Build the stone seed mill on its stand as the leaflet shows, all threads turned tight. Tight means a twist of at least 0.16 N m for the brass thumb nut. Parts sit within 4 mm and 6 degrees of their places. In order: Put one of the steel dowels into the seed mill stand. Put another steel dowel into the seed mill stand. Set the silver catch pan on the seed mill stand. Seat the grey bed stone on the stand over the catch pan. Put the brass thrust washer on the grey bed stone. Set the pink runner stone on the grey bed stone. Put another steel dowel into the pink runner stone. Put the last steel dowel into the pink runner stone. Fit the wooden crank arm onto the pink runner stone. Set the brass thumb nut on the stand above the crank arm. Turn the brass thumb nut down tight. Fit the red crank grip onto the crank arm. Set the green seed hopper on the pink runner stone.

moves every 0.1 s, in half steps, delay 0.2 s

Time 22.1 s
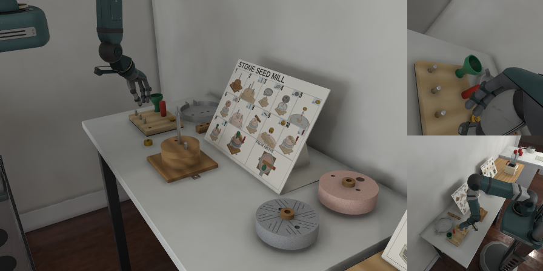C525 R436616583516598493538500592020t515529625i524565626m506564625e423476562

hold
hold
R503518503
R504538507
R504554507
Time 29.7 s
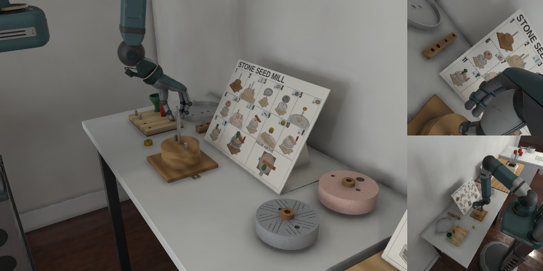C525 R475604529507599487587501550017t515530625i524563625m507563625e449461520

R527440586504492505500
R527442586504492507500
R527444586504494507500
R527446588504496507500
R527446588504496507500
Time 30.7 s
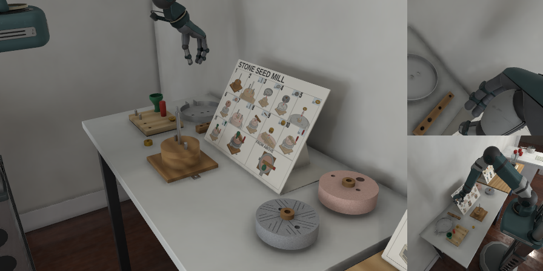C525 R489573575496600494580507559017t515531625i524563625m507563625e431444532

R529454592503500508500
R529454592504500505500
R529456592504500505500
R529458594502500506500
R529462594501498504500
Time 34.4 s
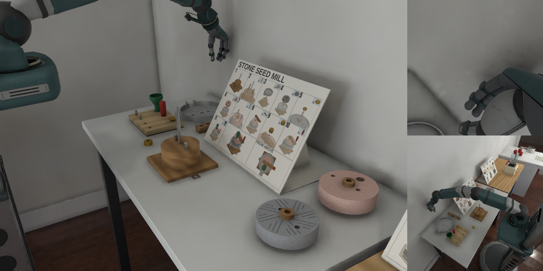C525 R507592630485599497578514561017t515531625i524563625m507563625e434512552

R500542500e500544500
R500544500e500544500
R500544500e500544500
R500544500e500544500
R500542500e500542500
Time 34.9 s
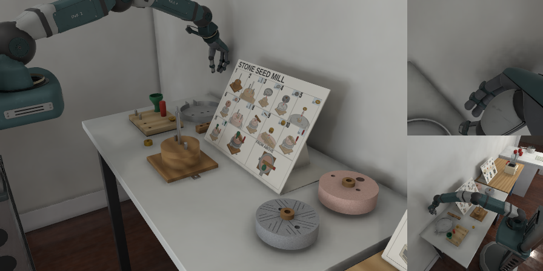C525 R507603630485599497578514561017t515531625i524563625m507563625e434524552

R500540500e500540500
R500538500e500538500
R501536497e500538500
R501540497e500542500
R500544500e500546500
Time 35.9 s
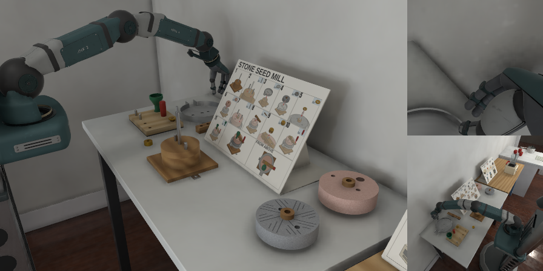C525 R507626630485599497578514561017t515531625i524563625m507563625e434546552

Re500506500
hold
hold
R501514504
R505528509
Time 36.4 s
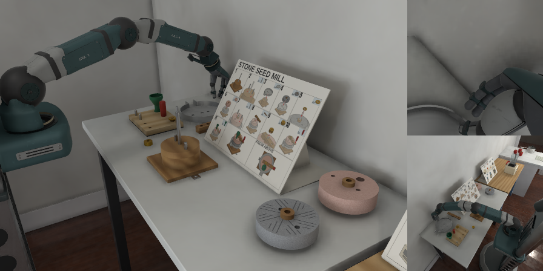C525 R507628630485599497578514561017t515531625i524563625m507563625e434548552

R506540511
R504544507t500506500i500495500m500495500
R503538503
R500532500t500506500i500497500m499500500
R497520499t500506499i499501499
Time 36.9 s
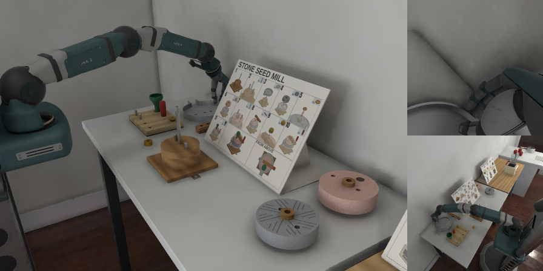C525 R508636632485599497578514561014t515533625i524562626m507562626e435558553

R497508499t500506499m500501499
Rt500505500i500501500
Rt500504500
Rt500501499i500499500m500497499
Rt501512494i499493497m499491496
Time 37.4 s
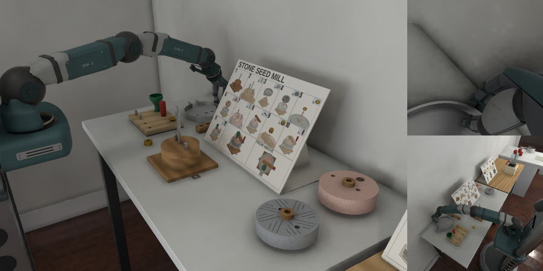C525 R508640632485599497578514561008t515541624i524563625m507565626e435559554

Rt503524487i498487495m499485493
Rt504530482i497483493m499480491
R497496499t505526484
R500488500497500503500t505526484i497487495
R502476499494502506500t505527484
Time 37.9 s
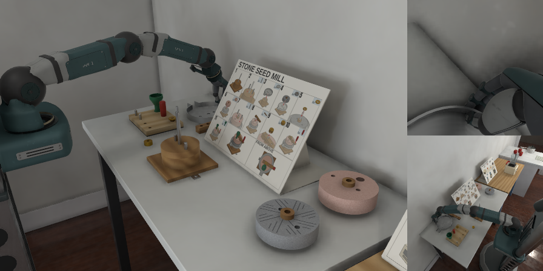C525 R508640632485599497578514561000t515548621i524558624m507562624e435559554

R499464496494502508500
R496450493497502505500t506528483
R490426482499502503500
R487410467499504503500
R483404451497506505500
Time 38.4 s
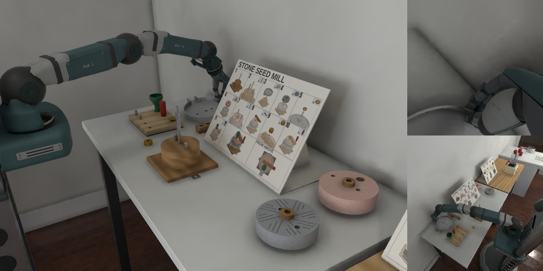C525 R508631631481598494578519560000t515546622i523558624m508562625e435554553

R483408438496506506500
R484416427497508505500
R485424418497510505500
R485432412496510506500
R488440407496512506500
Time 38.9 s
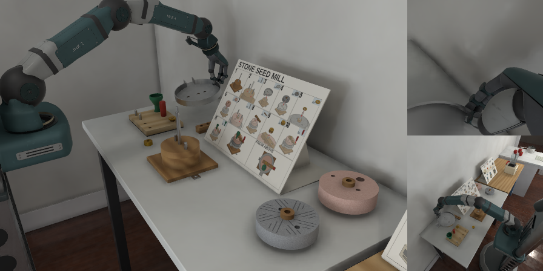C525 R503608616479598495581521554000t515546622i522558624m508561624e429525541

R489448405496514506500
R490450400496514506500
R490456396496514506500
R492462393496516508500
R493466392496518508500t506530482i499488495m497485493
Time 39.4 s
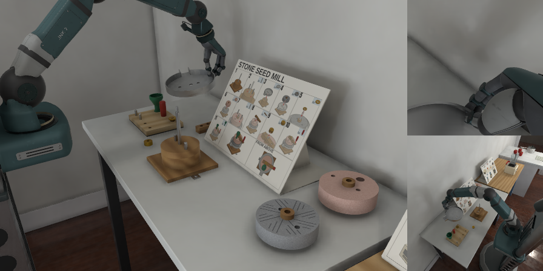C525 R500593591475597496586525544000t515546622i522558624m508561624e421507526

R493468392496518508500
R495472390496520508500
R496476387498522507500
R496480387497522505500
R497484385498522507500
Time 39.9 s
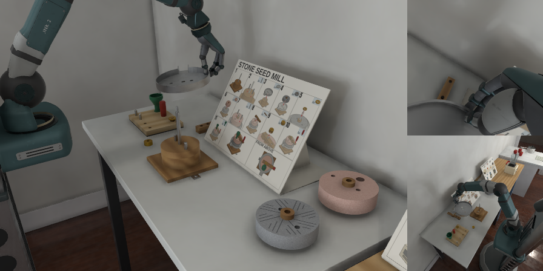C525 R497585562470595499591529528000t515546622i524558624m506560624e412497512

R497488385498522507500
R500492386498524507500
R501498384498526507500
R504504385499526504500
R507512390499524504500
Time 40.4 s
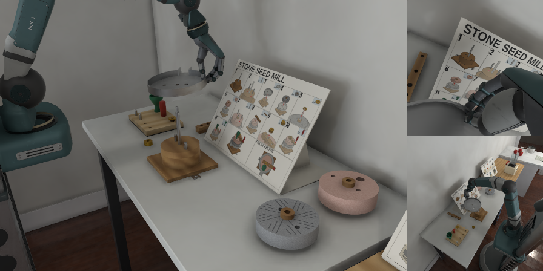C525 R496582533467594505594533507000t516546622i524558624m506560624e406492502

R510520404499522504500
R514528434499514504500
R516528465499506503500
R510518486499502503500
hold
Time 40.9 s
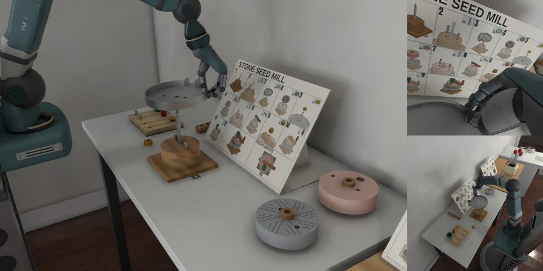C525 R498587511466593511593535490000t516546622i524558624m506560624e408493497

hold
hold
R495504497501502502500
R488508496
R490510495
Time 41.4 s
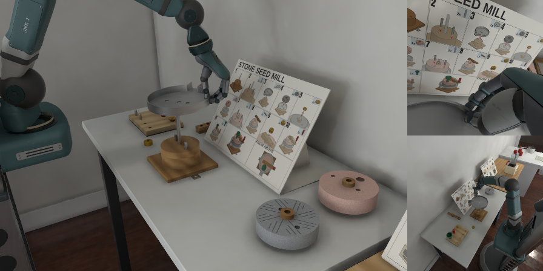C525 R499589510466593511593535489000t516546622i524558624m506560624e409493497

R495512497t505531481m500486494
R498516501
R501518502
R501520502
R499520503
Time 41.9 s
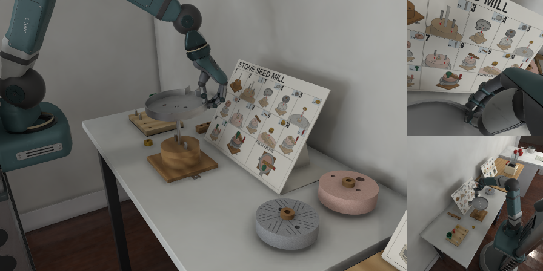C525 R497593509466593511593535488000t516546622i524558624m506561625e409493497

R498518501
R500516500501500502500
R500510500
R501504502
hold
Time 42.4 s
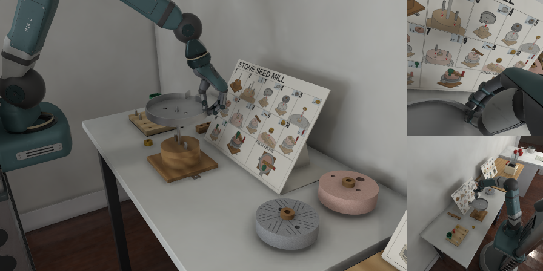C525 R497598509465593511593536488000t516547622i524559624m506560625e412494497

hold
R499500503
R498498507
hold
hold
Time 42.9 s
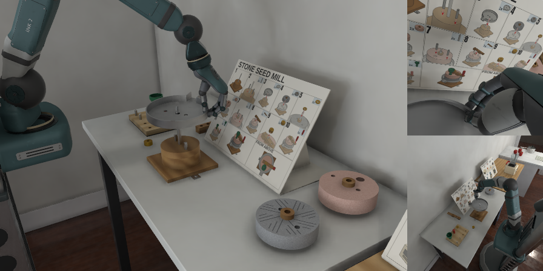C525 R497598509465593511593536488000t516546622i524559624m506561625e411494497

hold
R500518500t505528484i498489496m499487494
R501538502t503521489i498492498m499491496
R501554502t503515493i499496499m499494498
R501556502501498502500t502512494i499497499m500496498
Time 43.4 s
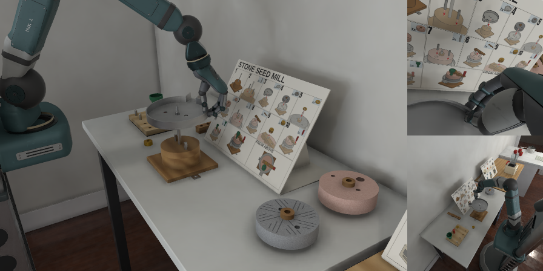C525 R497601509466593511593536489000t516546622i524559624m506561625e414495497

R500550506499494503500t502510495i500498499m500497499
R500542513497488503500t501509496i500499499m500498499
R502530518495480504500t501508497i499500500m500498500
R501520523495472504500t501507497
R500512525494470502500t501505498m500499500
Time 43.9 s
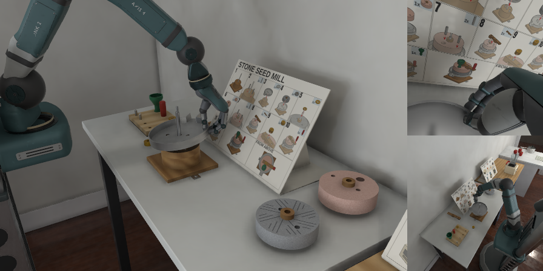C525 R497614511463593508593537494001t516545622i524560624m506562625e421500499

R498506526494470502500i500499500
R498504526495470504500
R496502527495470504500
R496500525495470504500t501504499
R493498523495470504500
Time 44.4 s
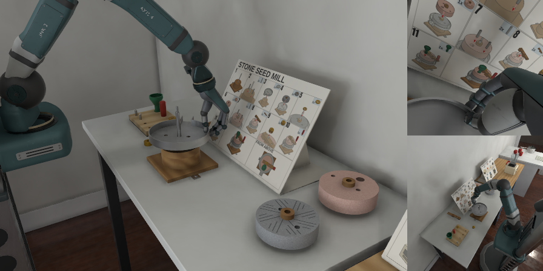C525 R497617517461592491590540518001t516545622i523562625m506562625e424502502

R491500524495470504500t501503499
R491500524494470502500t501504499
R489500525495470504500
R489500523495470504500
R488500521495470504500
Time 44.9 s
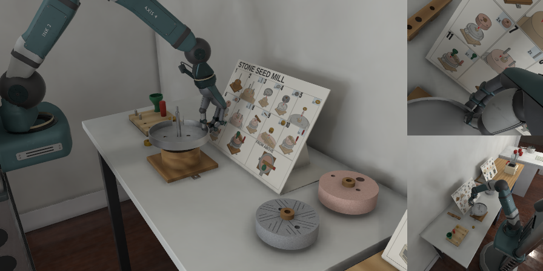C525 R495617523464590476581544540002t516545623i524562625m506562625e424503506

R485500520495470504500
R485500520495470504500
R484500520494468502500
R483500518496468501500
R482500516495470504500
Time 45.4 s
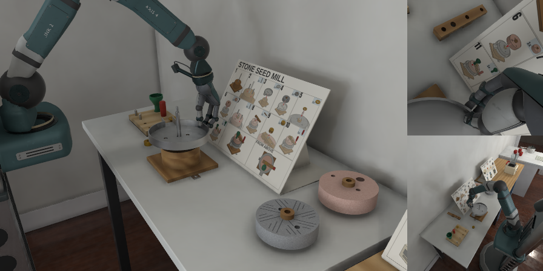C525 R491617528470587461565548559002t515545623i524562625m506562625e424503509

R482500515495470504500
R480502515495470504500
R479500513497470503500
R479500511497470503500
R479500511497470503500
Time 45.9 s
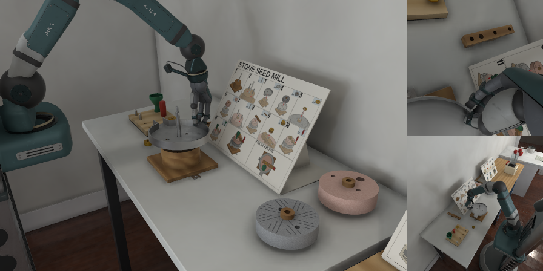C525 R487617532481585450544553572003t515545623i524562625m506563626e422502511

R478500510495470504500
R477500508495470504500
R475500506497470503500
R475500506497470503500
R474500504495470504500
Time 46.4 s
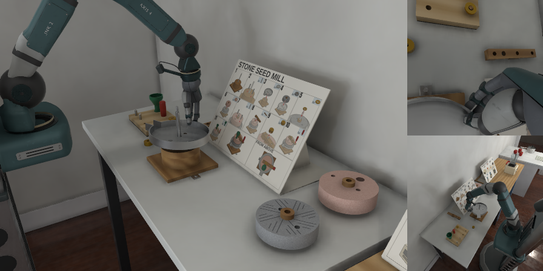C525 R481617534494582444521556580003t515544623i524562625m506563626e419501513

R475500502496470506500
R475500500497470505500
R475500500497470503500
R474500498497470503500
R473500496497470505500
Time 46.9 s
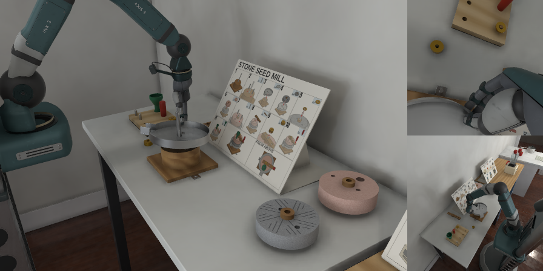C525 R475617535507581441496559581004t515544623i524562625m506563626e416499514

R473500494497470505500
R474500492497470505500
R474500492497470505500
R475498489497470505500
R475500487497470505500
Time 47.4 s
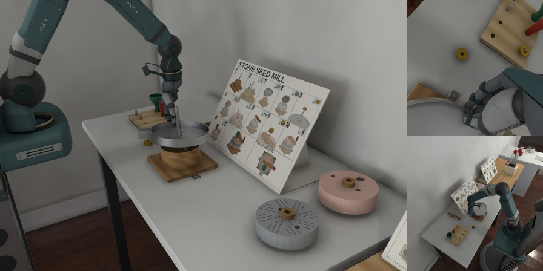C525 R468617534521580444471560574004t516544623i524562625m506563626e412497513

R475500487497470505500
R476500485497472505500
R481500487499478504500
R489500491499484503500
R494500496
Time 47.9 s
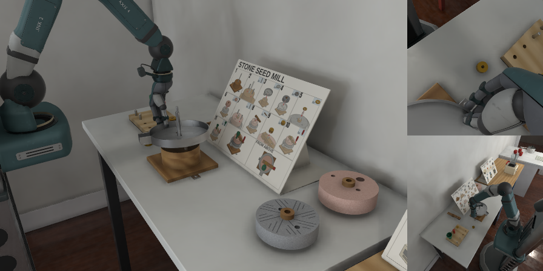C525 R462617530532580450450560563004t516544623i524562625m506563626e408495512

R497500499500498500500
hold
hold
R497502497t499505498
R494504494
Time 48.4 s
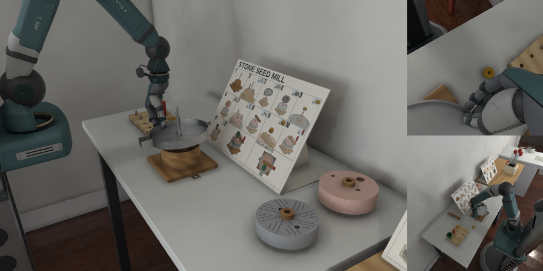C525 R461617530535580452446559560004t516544624i524562625m506563626e407494511

R494506494t499504498
R494508496
R497512497
R499516498t501503499i500498499m500495498
R500516500i500498500
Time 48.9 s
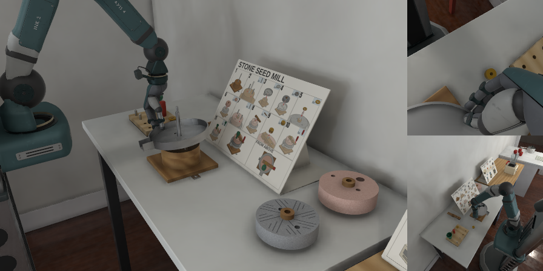C525 R460619528535580452446559560006t515543623i524561625m506565626e408494511

R500514500500500500500m500493498
R500510500
hold
hold
hold
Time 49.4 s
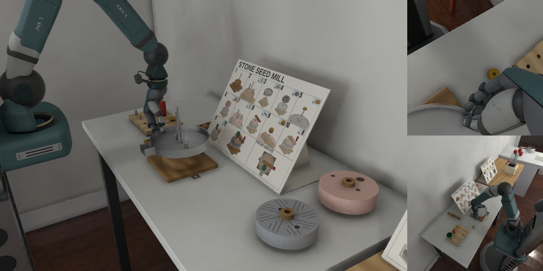C525 R460622529535580452446559560005t515541624i524560625m507562625e409495512

R500500500
hold
hold
hold
R500500500
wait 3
R502502499t500504499m500498499
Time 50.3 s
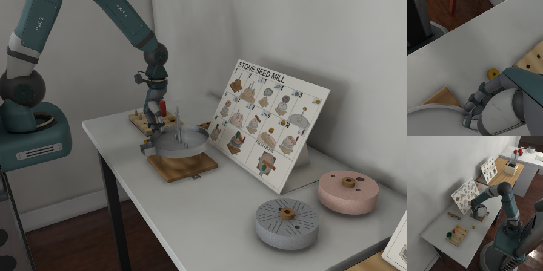C525 R460621529534580452446559560005t515541624i524560625m507562625e409495512

R502504499t500501500m500499500
Rt500499500i500501500m500501500
R501504497t500497500i500504500m500504500
Rt500493500i500506500m500506500
Rt500490500i500508500m500507500
Ri500504500m500503500
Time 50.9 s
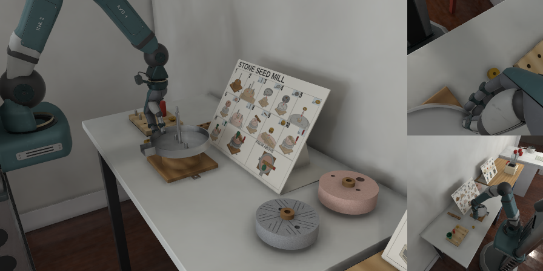C525 R460622528534580452446559560012t515538624i524563625m507566625e410495512

R501496502i500499500m500497500
R501480502i500498500
R500464500t501492500i500505500m500503500
R502462499501512496500t501480500i500518500m499517500
R503470501504524492500t500470500i500529500m499528500
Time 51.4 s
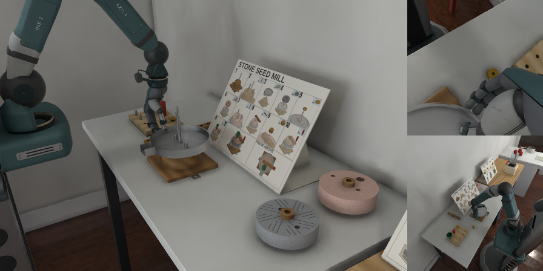C525 R460618528535580452446559560023t515529624i524566625m507566625e407494511

R505476503505530490500t500466499i500534499m500531501
R508480504507532489500t500475499m500525500
R508482504507534489500t500486498m500515499
R507484502507534489500t500495499i500503499
R507486502507534489500
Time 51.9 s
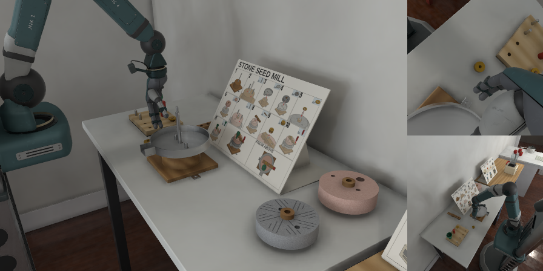C525 R461611529528580447470560574096t515490624i524605624m506604626e401491508

R509486501509534490500
R509486501509532490500
R507488502509532490500
R508488504510532492500
R509488503510534492500
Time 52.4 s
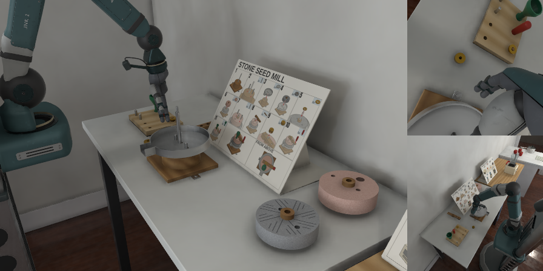C525 R463608529518582446500555584096t515488623i524605624m506606625e397490505

R509488501512534492500
R507488502512532492500
R506488500512532492500
R509488501512532492500
R509488501514532491500
